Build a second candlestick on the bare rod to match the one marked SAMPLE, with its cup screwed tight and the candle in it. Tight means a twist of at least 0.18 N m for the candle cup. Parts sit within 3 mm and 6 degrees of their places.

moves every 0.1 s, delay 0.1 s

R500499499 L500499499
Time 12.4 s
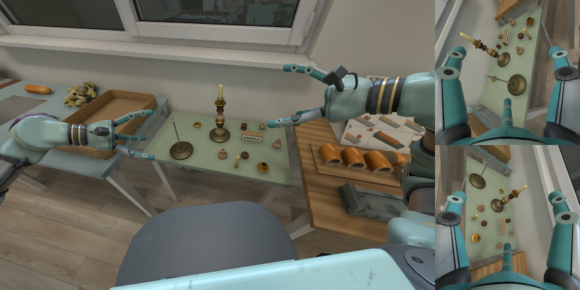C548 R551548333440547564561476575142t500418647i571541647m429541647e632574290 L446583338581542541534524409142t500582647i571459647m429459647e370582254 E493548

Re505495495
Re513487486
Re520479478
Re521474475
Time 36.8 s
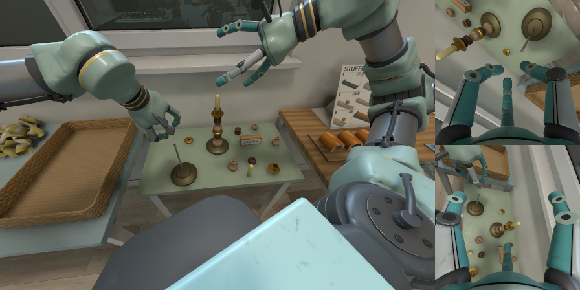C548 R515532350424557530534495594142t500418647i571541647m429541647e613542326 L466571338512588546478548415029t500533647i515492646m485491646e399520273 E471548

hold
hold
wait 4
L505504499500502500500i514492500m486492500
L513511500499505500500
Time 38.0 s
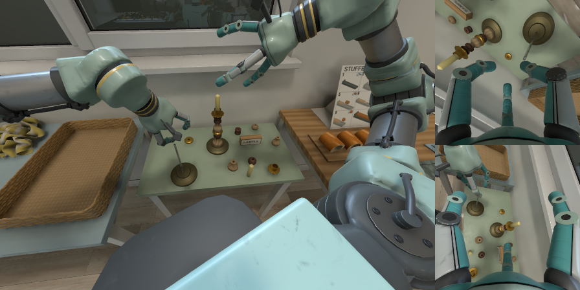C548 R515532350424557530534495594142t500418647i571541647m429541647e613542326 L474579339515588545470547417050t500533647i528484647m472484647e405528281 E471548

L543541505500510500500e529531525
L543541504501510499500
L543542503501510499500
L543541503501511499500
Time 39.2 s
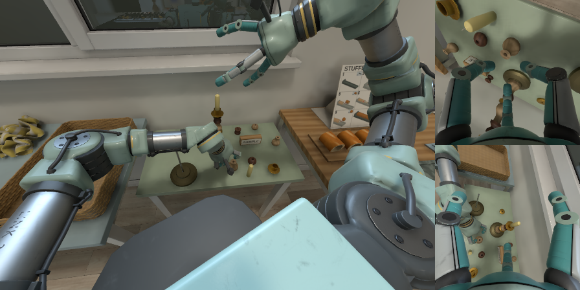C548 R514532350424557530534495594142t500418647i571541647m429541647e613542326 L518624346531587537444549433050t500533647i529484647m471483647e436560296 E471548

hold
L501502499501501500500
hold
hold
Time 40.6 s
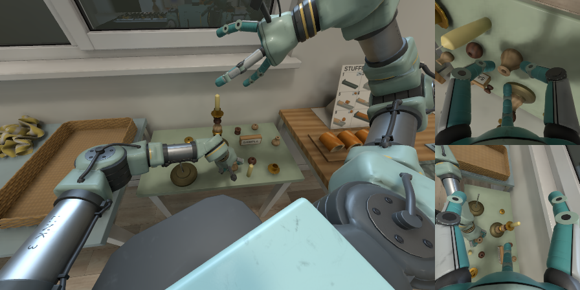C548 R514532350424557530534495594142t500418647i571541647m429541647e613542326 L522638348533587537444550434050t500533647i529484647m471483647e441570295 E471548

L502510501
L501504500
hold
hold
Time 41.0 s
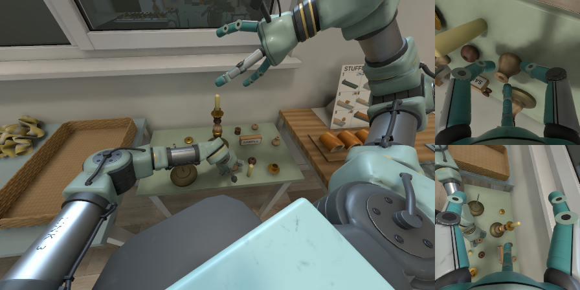C548 R514532350424557530534495594142t500418647i571541647m429541647e613542326 L522641349533587538444550434050t500533647i529484647m471483647e443572295 E471548

hold
Li496502501m503502501
hold
Lm503502501
Li496502501m504502501
Li496502501m504502501
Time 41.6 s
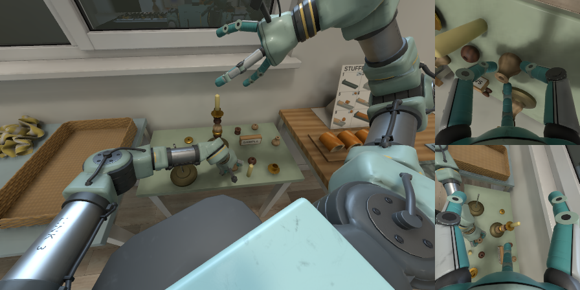C548 R514532350424557530534495594142t500418647i571541647m429541647e613542326 L522641349533587538444550434045t500533647i525486648m475485648e443572295 E471548

Li495502500m505503500
Li494503499m506503499
Li494504499m506504499
Li494504499m506504499
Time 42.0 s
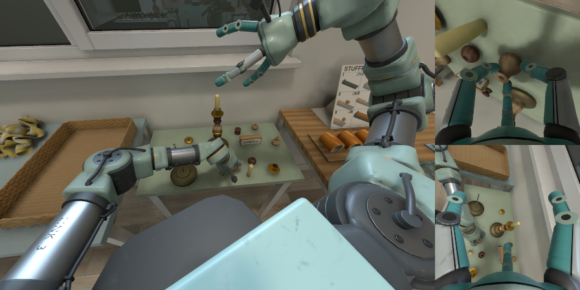C548 R514532350424557530534495594142t500418647i571541647m429541647e613542326 L522641349533587538444550434038t500533647i521489648m479488648e443572295 E471548

Li493503498m506503498
Li492503497m506502498
Li490502497
Li490501497
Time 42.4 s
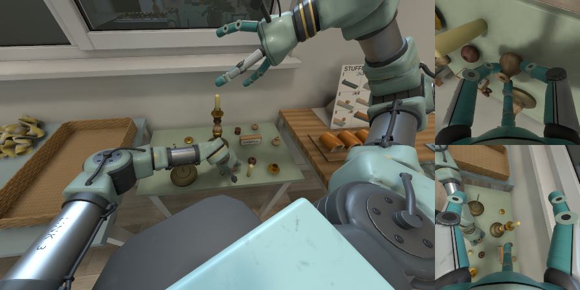C548 R514532350424557530534495594142t500418647i571541647m429541647e613542326 L522641349533587538444550434035t500533647i519491648m480490648e443572295 E471548

L499497498i489500496
L498490498i489499496
L496480498500499500500
L490467497500497500500
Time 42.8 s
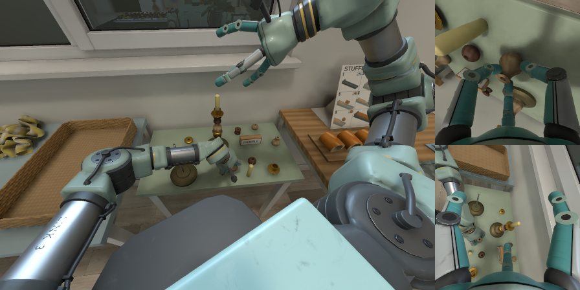C548 R514532350424557530534495594142t500418647i571541647m429541647e613542326 L522638349533587538444550434036t500533647i517489647m478491648e442570295 E471548

L482456495500495500500e481472502
L472450493500494500500e471468499
L463450492499493500500e466468496
L458451491499492501500
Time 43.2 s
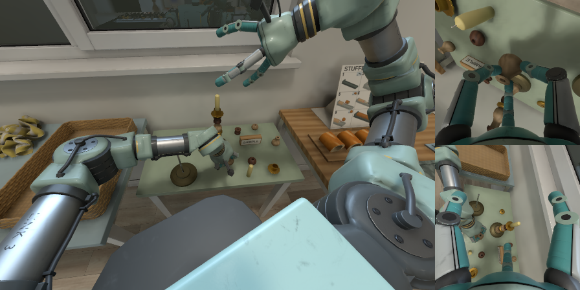C548 R514532349424557530533495594142t500418647i571541647m429541647e613542326 L513622347530587540449550430035t500533647i516489647m478491648e432558295 E471548

L456452490499492501500
L455452490500492501500
L455452490500491500500
L456452490500491500500
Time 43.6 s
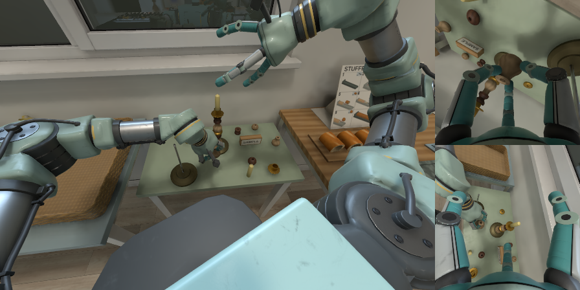C548 R514532350424557530533495594142t500418647i571541647m429541647e613542326 L496605344525587542456549425035t500533647i516489647m478491648e418545291 E471548

L456451490500491500500e467469480
L457451490500492500500
L457451490500492500500
L459453490500493500500
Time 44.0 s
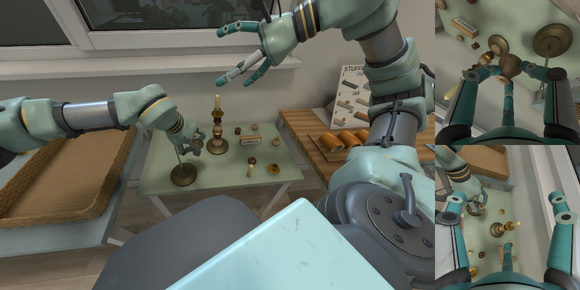C548 R514532350424557530534495594142t500418647i571541647m429541647e613542326 L481587341520587545465549421035t500533647i516489647m478491648e406533283 E471548

L462456490500493500500
L467463491500494500500
L472471493500494500500
L480481495501495500500
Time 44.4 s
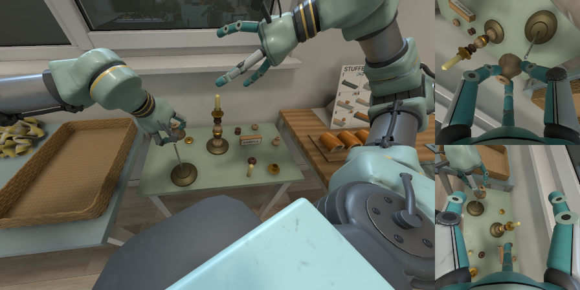C548 R515532350424557530534495594142t500418647i571541647m429541647e613542326 L468573338517587547471550418035t500533647i516489647m478491648e398524274 E471548

L486489496501495500500
L492496497
hold
hold
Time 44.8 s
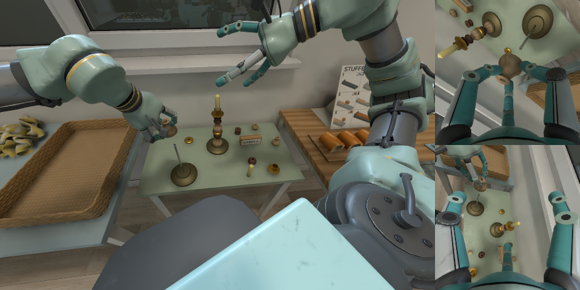C548 R515532350424557530534495594142t500418647i571541647m429541647e614542326 L464571337515587548475550417035t500533647i516489647m478491648e396522272 E471548

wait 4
L502504499500500501500
L503511500500500503500
L504520500500500504500
L503524499500500504500
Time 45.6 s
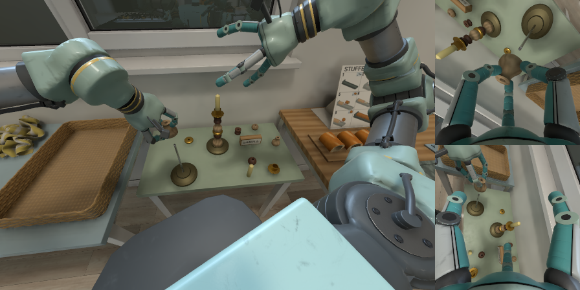C548 R515532350424557530534495594142t500418647i571541647m429541647e614542326 L465574338513587548474549417035t500533647i516489647m478491648e398523273 E471548

L501523499e503516508
L500519498
L499514498
L500510498
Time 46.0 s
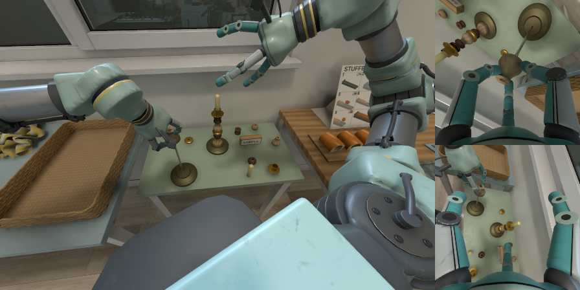C548 R514532350424557530534495594142t500418647i571541647m429541647e613542326 L465582338510587548472548417035t500533647i516489647m478491648e398528275 E471548

L500508499
L500507499
L500507499
L499506498
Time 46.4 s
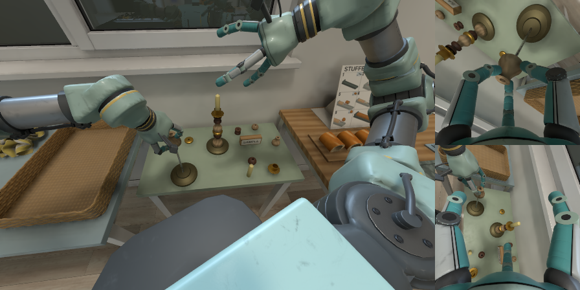C548 R515532350424557530534495594142t500418647i571541647m429541647e613542326 L465586338510587548472549417035t500533647i516489647m478491648e398530276 E471548

hold
hold
hold
L500506499
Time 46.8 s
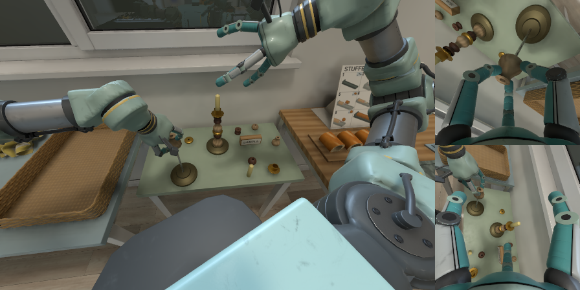C548 R515532350424557530534495594142t500418647i571541647m429541647e613542326 L465587338510587548472549417035t500533647i516489647m478491648e398531276 E471548

L500514499
L500526499
L500535498
L500543498
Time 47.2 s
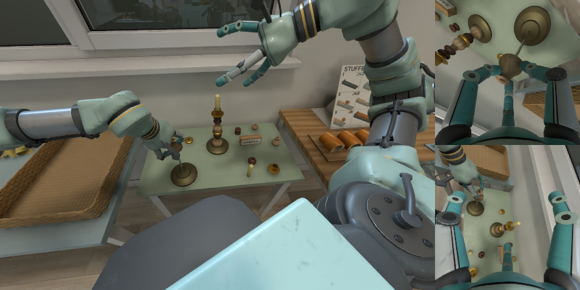C548 R515532350424557530534495594142t500418647i571541647m429541647e613542326 L465596338510587548472548417035t500533647i516489647m478491648e398536277 E471548

L500547498
L500549499
L499549499e501540502
L500547499
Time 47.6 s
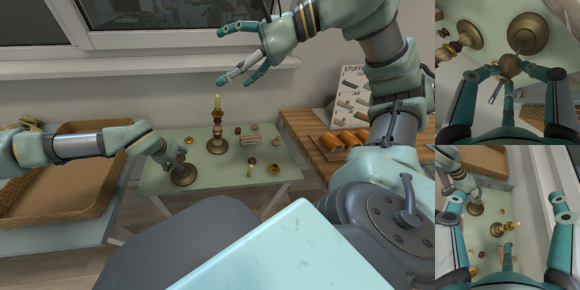C548 R515532350424557530534495594142t500418647i571541647m429541647e613542326 L465614338510587548472548417035t500533647i516489647m478491648e398548279 E471548

L500543498
L500537499
L499530499
L499522499
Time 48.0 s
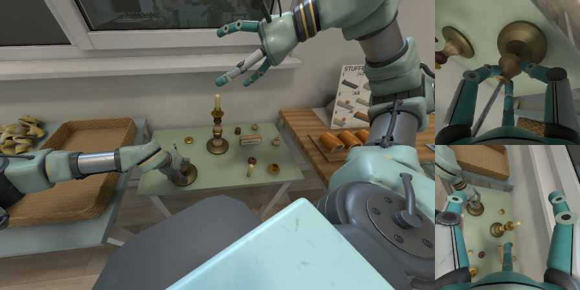C548 R515532350424557530534495594142t500418647i571541647m429541647e613542326 L465629338510587548472548417035t500533647i516489647m478491648e399559279 E471548

L499516498
L500510499
L500506499
L500502499
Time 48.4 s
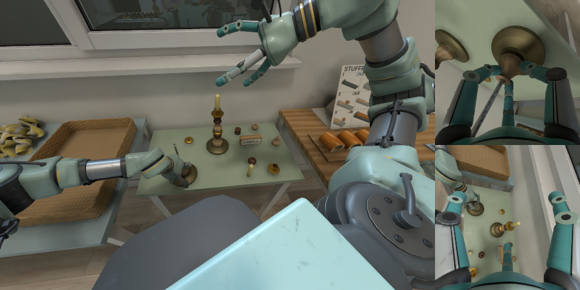C548 R515532350424557530534495594142t500418647i571541647m429541647e613542326 L465634338510587548472548417035t500533647i516489647m478491648e399563278 E471548

hold
hold
R503501498496503499500t500504500i497498500m503498500 Li499502500m506500499
R507507498490506498500t500512500i490494500m510494500 Li500501500m502500500
R513521500482511497500i490494500m510494500 Lt500501500i500499500m499500500
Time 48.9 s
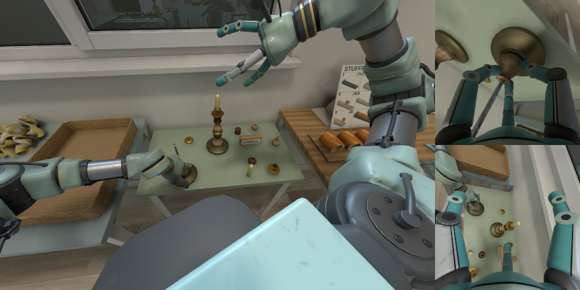C548 R515533350425558530535497594142t500420647i569540647m431540647e613542326 L465634338510587548472548417035t500533647i517490647m478491648e399563278 E471548

R518536503477515496500t500510500i491495500m509495500 Lt500503500i501498499m498499500
R522548506475518494500t500507500i491495500m509495500 Lt500504500i502497499m497498499
R523555507475520494500t500506500i491495500m509495500 L500498498t500505500i503497500m496497500
R523558507475521493500t500505500i491495500m509495500 L498492494t500503500i511494500m492493499
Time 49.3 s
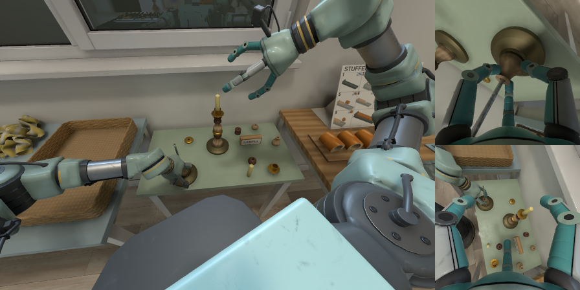C548 R522547351433570525553520583116t500434647i557533647m443533647e618545321 L465634338510587548472548417041t500536647i519488647m475490648e399563278 E471548

R523559507475522493500t500506500i491495500m509495500 L496485489500501501500t500499500m495494499
R522559507476523492500t500507500i491495500m509495500 L492476482500502502500t500496500i508497500m497496499
R522559507477525491500t500508500i491495500m509495500 L487471477500503503500t500495500m500498499
R523559506478527490500t500508500i490494500m510494500 L478471475500504505500
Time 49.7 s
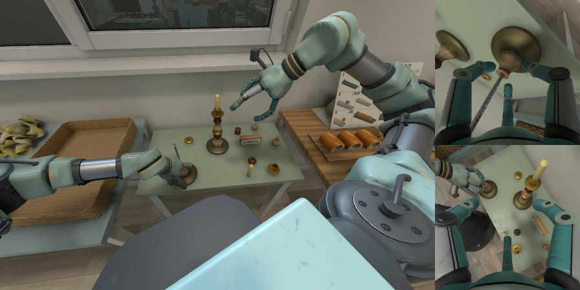C548 R531569354446582518575537555094t500441647i546527647m454527647e622548317 L463628334509587548470548418052t500536647i528483647m470484647e396557276 E471548

R523558505479528489500t500508500i490494500m510494500 L471475475499506508500e480472483
R523558505480528489500t500508500i496498500m504498500 L465478475498508510500m501500500e480472480
R523559506482527489500t500508500i496497500m504498500 L462478475498509511500
R523559506484527489500t500506500i499499500m501499500 L464479477498508510500
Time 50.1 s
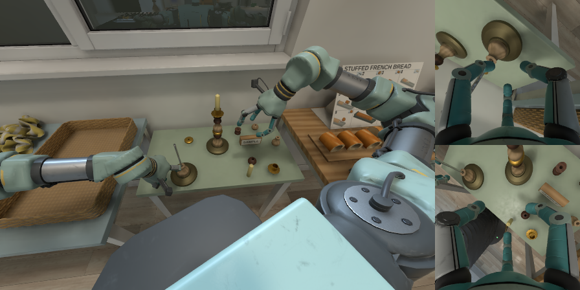C548 R540592357463592510592535515074t500451647i537522647m463521647e622551317 L453619325504589546459544420051t500533647i529483647m471483647e388546269 E471548

R523559506485527488500t500508499i486492497m514492497 L469483480498506509500
R522559505487527488500t500503500i498499500m502499500 L479488486499505507500
R521557505488526488500t500509498i490495497m510494497 L486492490499504505500e496483492
R516551504491524488500t500502500i505503501m495503501 L493495495e500485497
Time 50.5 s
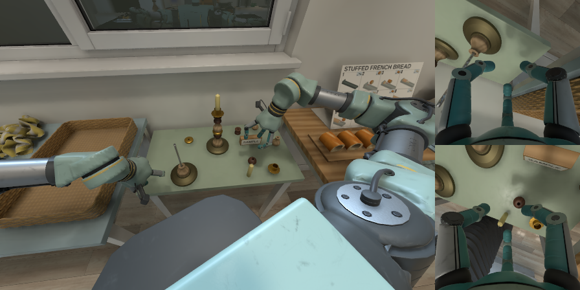C548 R549614359479598502595521477059t500458647i530517646m470518646e620556320 L442614319499590545448538423050t500533647i529483647m471484647e383538263 E471548

R512543503493521489500 Le502488500
R506532501495516492500
R503520500497510495500
R501509499499505497500
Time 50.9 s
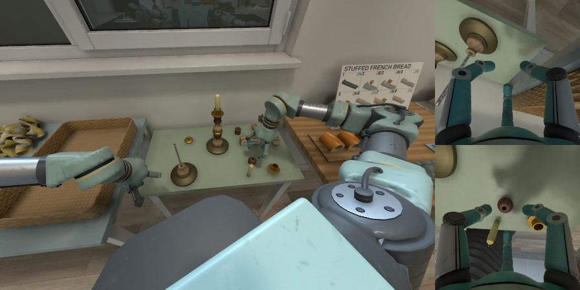C548 R553630360491599496588506453063t500460646i534520647m466520647e616561323 L441613318498590544447536424050t500533647i529483647m471484647e384535262 E471548

hold
hold
hold
R499499499500500500500
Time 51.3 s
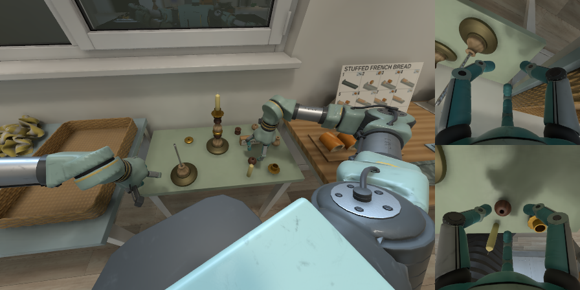C548 R554632360492600496587504450063t500460646i534520647m466520647e616561323 L441613318498590544447536424050t500533647i529483647m471484647e384535262 E471548

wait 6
R500497498
Re498498502
hold
hold
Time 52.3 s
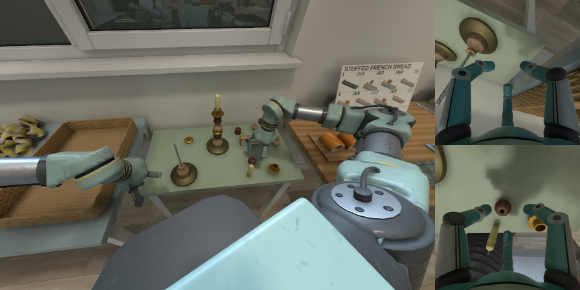C548 R554632360493600496587504450063t500460646i534520647m466520647e615561323 L441613318498590544447536424050t500533647i529483647m471484647e384535262 E471548

hold
R500505499
R500511499
R500520499
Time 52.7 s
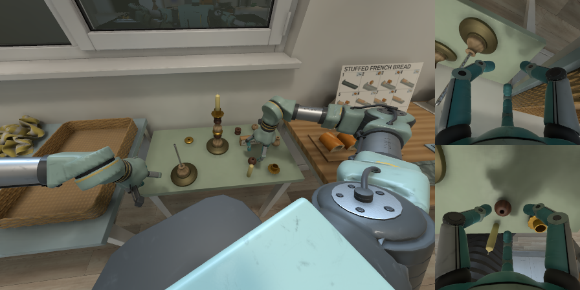C548 R554634360492600496587504450063t500460646i534520647m466520647e615562323 L441614318498590544447536424050t500533647i529483647m471484647e384535262 E471548

R500524499
R499525499
R499522499
R499516498
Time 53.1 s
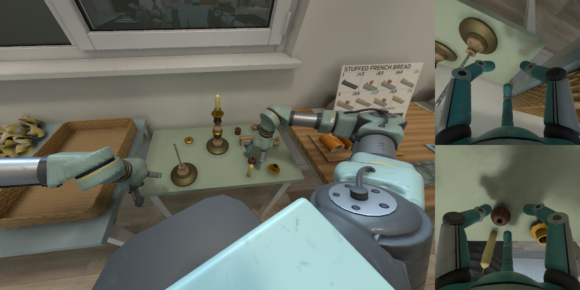C548 R553643360492600495587504450063t500460646i534520647m466520647e614565324 L441614318498590544447536424050t500533647i529483647m471484647e384535262 E471548

R500511498
hold
hold
hold
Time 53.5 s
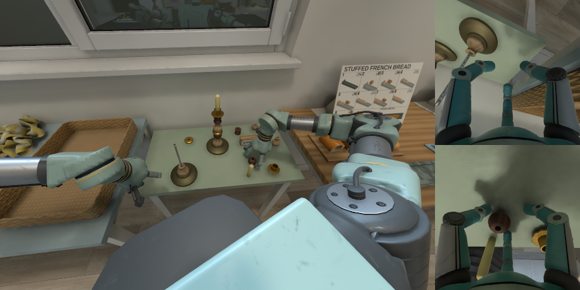C548 R554646360493600496587504450063t500460646i534520647m466520647e613566324 L441614318498590544447536424050t500533647i529483647m471484647e384535262 E471548

Rt500508500m506497500
Rm505497500
Rm505497500
Rt500502500m505497500
Rm505497500
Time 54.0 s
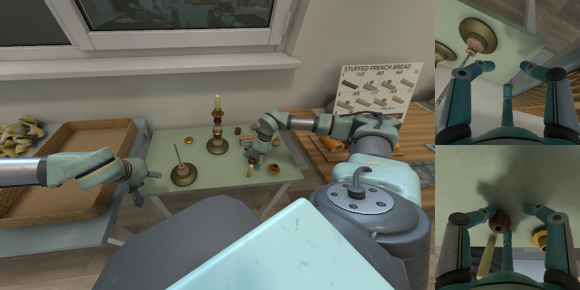C548 R554646360492600496587504450055t500468647i534520647m471517647e613566324 L441614318498590544447536424050t500533647i529483647m471484647e384535262 E471548

Rt500501500m505497500
Rm505496500
Rt500503500m506495499
Rm506494498
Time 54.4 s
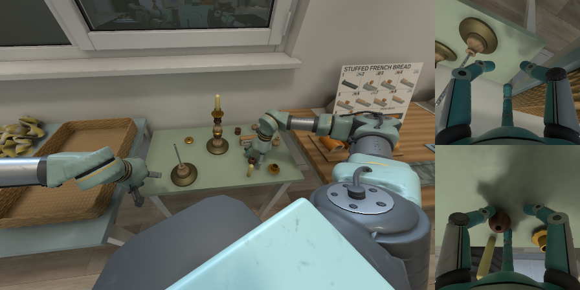C548 R554646360492600496587504450053t500467647i534520647m474516648e613566324 L441614318498590544447536424050t500533647i529483647m471484647e384535262 E471548

Rt500505499m507493497
Rt500506498
hold
hold
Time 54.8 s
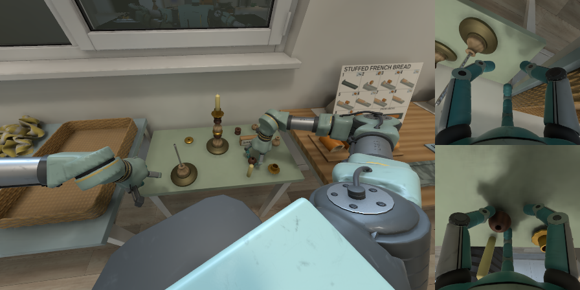C548 R554646360492600496587504450052t500467647i534520647m475516647e613566324 L441614318498590544447536424050t500533647i529483647m471484647e384535262 E471548

R499491498500501500500
R498481498
R496466498500503500500
R492454498500503500500
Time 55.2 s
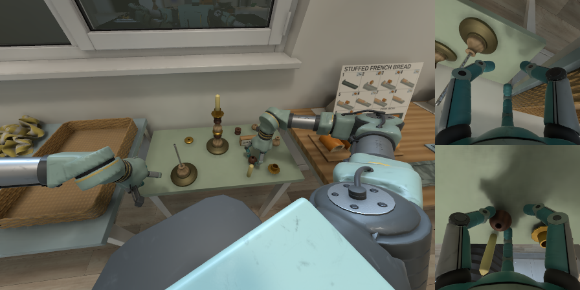C548 R553640360492600496586504449046t500471646i534520647m478511646e614564324 L441614318498590544447536424050t500533647i529483647m471484647e384535262 E471548

R484447496500505500500t500497501m497503501
R475446494500506500500
R464454491500508500500
R455461490500509500500
